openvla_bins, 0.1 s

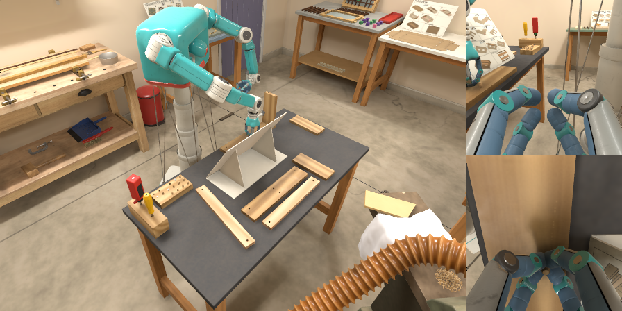R 108 -119 1685, 0 76 65, 1 65 -76, 0, tips 0 -4 120, 5 0 120, 0 10 122, -7 0 122. L 37 -410 1877, -50 56 -67, -62 -77 -18, 14, tips 0 14 123, 14 0 123, 0 -14 123, -13 0 123. Base. Camera 1033, 1 -76 -65

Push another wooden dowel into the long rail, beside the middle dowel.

128 126 127 128 128 128 0 128 128 128 128 128 128 128 128 128 128 128 128 128 128 128 128 128 128 30 128 128 128 128 128 128 128 128 128 128 128 128 128 128 128
